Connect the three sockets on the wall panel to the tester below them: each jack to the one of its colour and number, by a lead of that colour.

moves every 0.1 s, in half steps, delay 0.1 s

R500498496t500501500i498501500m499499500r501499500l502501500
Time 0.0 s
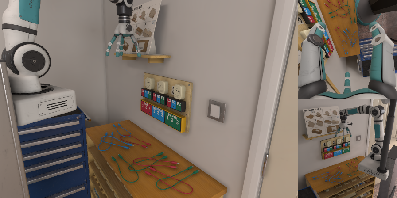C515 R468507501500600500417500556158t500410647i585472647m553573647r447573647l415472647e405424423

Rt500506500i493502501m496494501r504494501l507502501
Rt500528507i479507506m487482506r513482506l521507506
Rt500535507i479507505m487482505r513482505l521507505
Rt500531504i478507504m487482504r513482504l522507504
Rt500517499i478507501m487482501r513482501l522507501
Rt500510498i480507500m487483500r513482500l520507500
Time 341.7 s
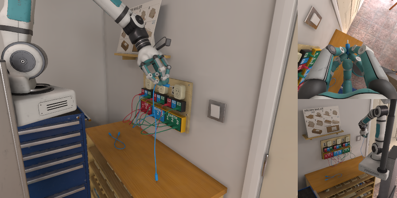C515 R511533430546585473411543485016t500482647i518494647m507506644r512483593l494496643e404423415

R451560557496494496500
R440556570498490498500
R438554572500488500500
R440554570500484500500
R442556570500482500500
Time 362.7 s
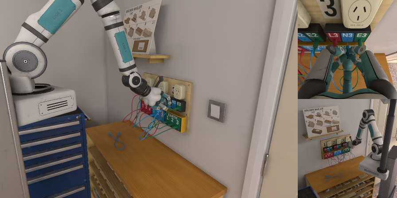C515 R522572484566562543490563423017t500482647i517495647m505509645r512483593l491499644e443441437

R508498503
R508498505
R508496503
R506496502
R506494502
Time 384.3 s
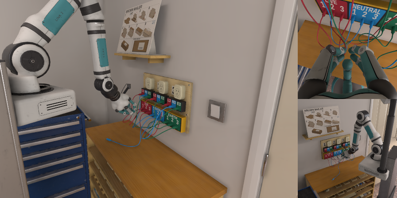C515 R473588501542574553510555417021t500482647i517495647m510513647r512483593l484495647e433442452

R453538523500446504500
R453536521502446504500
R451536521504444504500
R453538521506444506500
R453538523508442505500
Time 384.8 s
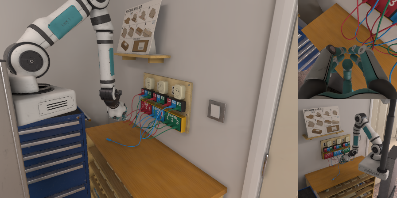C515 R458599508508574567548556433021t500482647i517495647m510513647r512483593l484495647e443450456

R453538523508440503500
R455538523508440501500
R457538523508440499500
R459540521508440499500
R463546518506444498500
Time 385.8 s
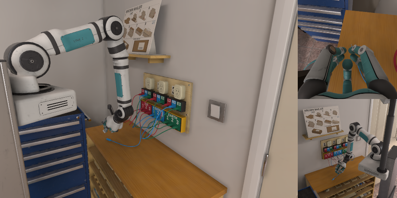C515 R438622517450567555580560498021t500482647i517495647m510513647r512483593l484495647e455479469

R506542504
R512544505
R519542509
R519532509
R517518509500500498500
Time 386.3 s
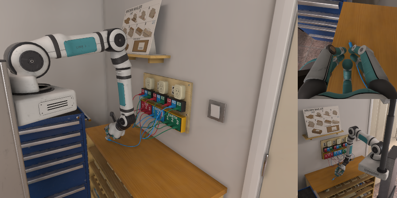C515 R442634520450567555580560499021t500482647i517495647m510513647r512483593l484495647e458491471

R512508505
R508504503
R504502500
hold
hold
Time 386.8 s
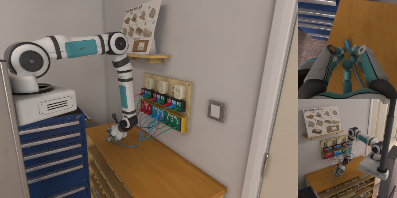C515 R444636521451567555580560499021t500482647i517495647m510513647r512483593l484495647e459495471

R495502508
R487506519502498502500
R482514527502498504500
R482518529504498504500
R487524521
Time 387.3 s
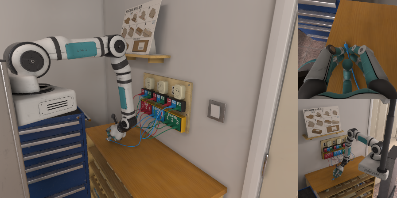C515 R441639526449566556579561500021t500482647i517495647m510513647r512483593l484495647e457498474

R493524510
R496522502
R500518498
hold
R500502498m499502501l499502500
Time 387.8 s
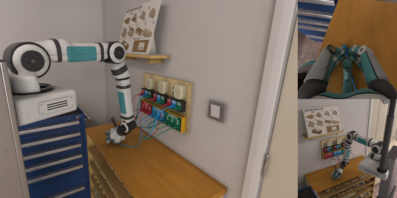C515 R440645529448565556579562501020t500482647i517495647m510511646r512483593l486493646e456505476

Rm498505502l497505501
Rm498507502l496507501
Rm498509502l495509501
Rm498511503l494510501
R500504498m492497500l508510498
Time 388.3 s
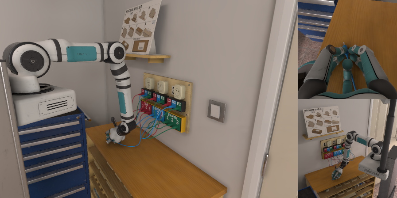C515 R440644529448564556579562502020t500482647i517495647m509512646r512483593l485494647e456505476

Rm487487490l516509489
Rm488488490l514507491
Rm492495494l505504495
Rm492498496l504506497
Rl504505497
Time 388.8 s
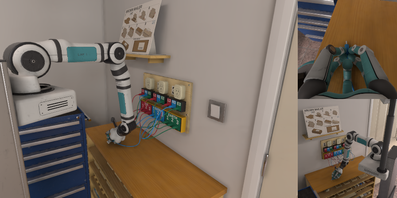C515 R440645529449565556579562501016t500482647i517495647m506507644r512483593l492498643e456505476

Rm492498496
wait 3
R500498496
R500494496
R500490498
R500488498
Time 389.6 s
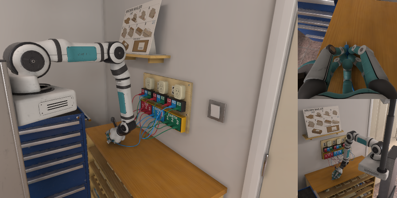C515 R440644529449565556579562501017t500482647i517495647m505509644r512483593l491499644e456505476

R500482498
R500476498
R500472498
R500472498
R500482498
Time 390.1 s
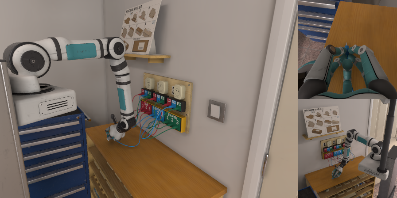C515 R440639529449565556579561501017t500482647i517495647m504509644r512483593l490500644e456500476

hold
hold
R496494496
R490490493
R483484487
R479476483
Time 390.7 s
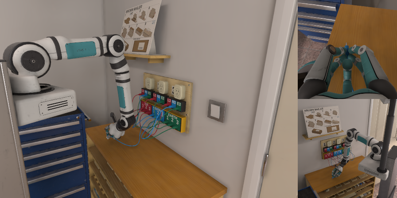C515 R439637528449565556579561501017t500482647i517495647m504509644r512483593l490500644e455497476

R479464485
R479456485
R485456489500500502500
R494458494
R500458496498502500500
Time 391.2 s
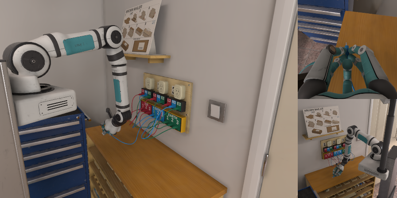C515 R434627525449565556579562501017t500482647i517495647m504509644r512483593l490500644e453487475

R504456494498506500500
R509452487496514498500
R515450483492522497500
R521446479488532497500
R526442472486542495500
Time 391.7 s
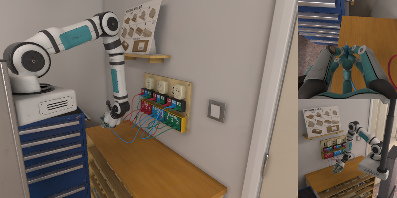C515 R436615523456568559579560490017t500482647i517495647m504509644r512483593l490500644e450473471

R532438468484550493500
R538436466483554491500
R542434465488556493500
R548436469492558495500
R553440475498558496500
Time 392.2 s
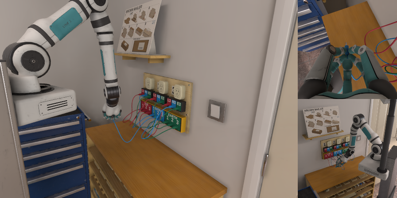C515 R448597514493578562564551443017t500482647i517495647m504509644r512483593l490500644e436447457

R557444480504556496500
R559448484508552494500
R559450486509550491500
R559452486511548491500
R560452490513546491500m492494495l508504495
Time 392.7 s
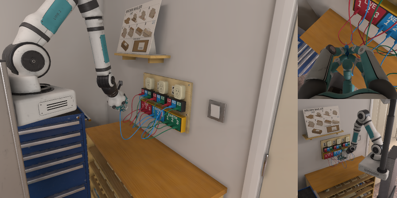C515 R463584510525576561534552422017t500482647i517495647m504509644r512483593l490500644e429439450

R560452492513544489500m491492494l510506494
R560454492511544489500m491492493l511506493
R562454492511546489500l512507492
R564456496513546489500l512507491
R568468502511542491500
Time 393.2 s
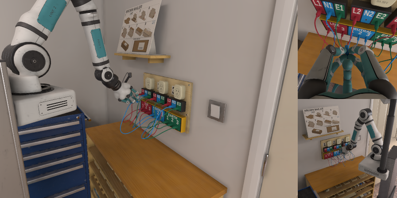C515 R480571507555566552504560420017t500482647i517495647m504509645r512483593l491500644e423435447

R571484508510538493500
R561502512508526496500
R547514517504512496500
R531516512502504498500
R518512507
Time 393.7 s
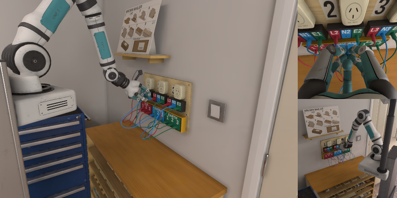C515 R497568510571559539485566427017t500482647i517495647m504509645r512483593l491500644e427439452

R510506503
R508504501
R506504502
R506504502
hold
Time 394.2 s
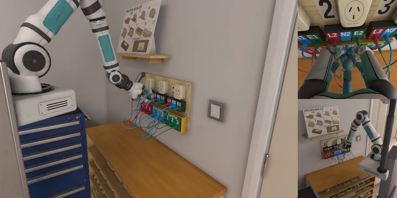C515 R500571512571559538485567427017t500482647i517495647m504509645r512483593l491500644e430441455

hold
hold
hold
R504500500
R506502502
R508504501
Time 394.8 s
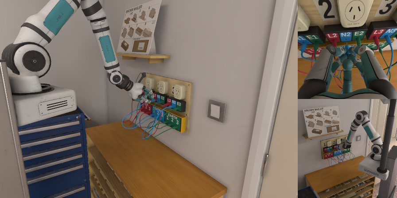C515 R501572512571559539485567427017t500482647i517495647m504509645r512483593l491500644e430442455

R508502501
R508500503
R510498503
R510496503
R508496503
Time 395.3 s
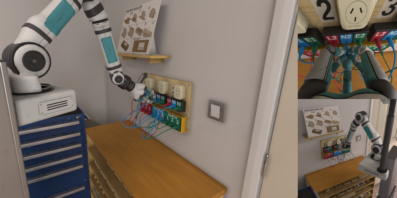C515 R504572514571559538485567427017t500482647i517495647m504509645r512483593l491500644e432443456

R508496501
R508494501
hold
hold
hold
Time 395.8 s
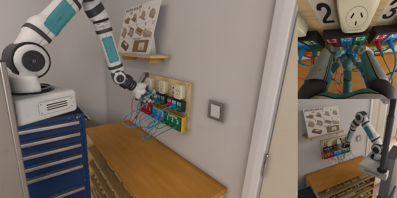C515 R505572515571559538485566427017t500482647i517495647m504510645r512483593l490501644e432443456

hold
hold
hold
R512494503
R518490507
R519490509
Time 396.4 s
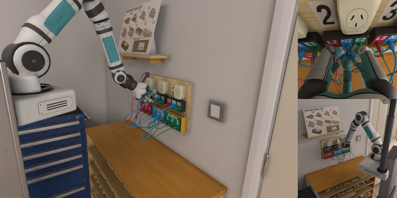C515 R506571515571559538485566427017t500482647i517495647m504510645r512483593l490502644e432444456

R521490509l513504491
R523490511m492489492l514502491
R527490512l515500491
R529490512
R529490512m494486492
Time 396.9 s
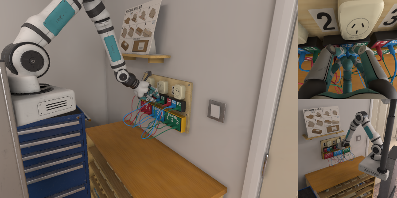C515 R509570517570560538484566426019t500482647i517495647m502514645r512483593l487506644e433444456

R527494514m494487492l516501491
R523498513
R514502507
R506504500
R498502496
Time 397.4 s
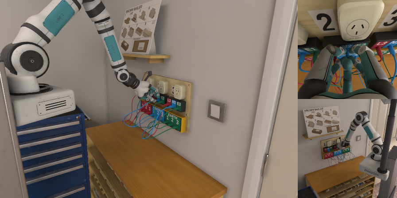C515 R509570517570560538484566426020t500482647i517495647m501515645r512483593l487506644e433444456

R494500494
R496498494
hold
Rm491491493l513505491
hold
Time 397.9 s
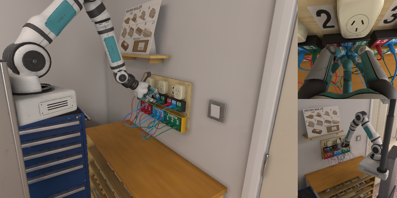C515 R508571516571559538485566427018t500482647i517495647m504511645r512483593l489502644e433444456

Rm503504499l497499499
Rm506507500l491497500
R500498496m506507500
Rm505505501l491495501
Rm502499502l499496502
Rm500497502l503496502
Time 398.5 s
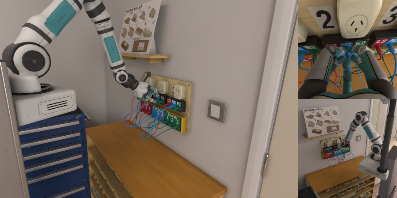C515 R508571516571559539485567427023t500482647i517495647m509517645r512483593l481499644e433444456

Rm499496501
Rl503499501
Rm500498500
hold
hold
R496494494
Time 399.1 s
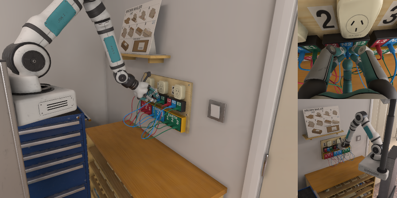C515 R508571516571559539485567427021t500482647i517495647m510513647r512483593l484496647e433444456

R489490491
R483484487498502500500
R475480484
R467474478498502500500
R460470472496502502500
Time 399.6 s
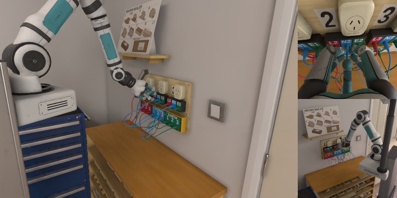C515 R503567514572559537484566426021t500482647i517495647m510513647r512483593l484496647e429441454

R464474474496504504500
R469480478496504506500
R471484482496504506500
R473484480494504506500
R469480478493506508500
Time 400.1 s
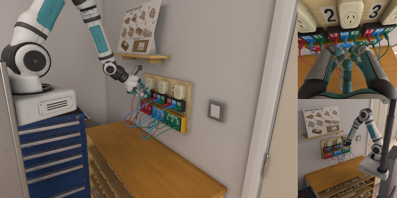C515 R494562508570563533479562425021t500482647i517495647m510513647r512483593l484496647e421434447

R462478474493508508500
R464476476491510509500
R469480478491510509500
R473480482491510511500
R475480482491510513500
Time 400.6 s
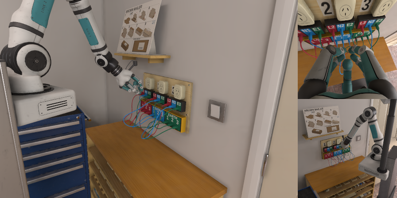C515 R485556502567571522468554422021t500482647i517495647m510513647r512483593l484496647e413428439

R475480482493512514500
R475482480495512516500
R473482478499510518500
R475482480501510518500
R479482479501508518500
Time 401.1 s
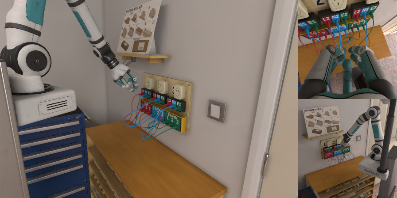C515 R477551497557581512453545424021t500482647i517495647m510513647r512483593l484496647e407425431

R483486483501506516500
R487492489503506512500
R494494494502504508500
R498496494
R498496494500500504500
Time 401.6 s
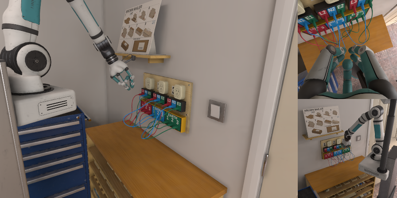C515 R473549494549587511445540427021t500482647i517495647m510513647r512483593l484496647e404424425

hold
hold
hold
hold
hold
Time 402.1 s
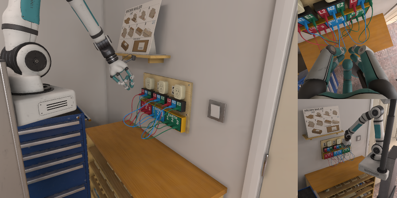C515 R473549494547587511444539427021t500482647i517495647m510513647r512483593l484496647e403424424

hold
R500500496
hold
hold
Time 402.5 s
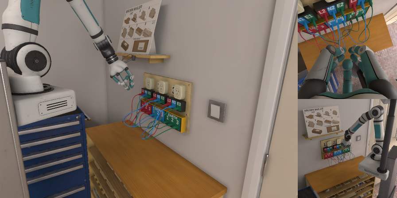C515 R472549493547587511444539427021t500482647i517495647m510513647r512483593l484496647e403424424

hold
hold
hold
hold
hold
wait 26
done
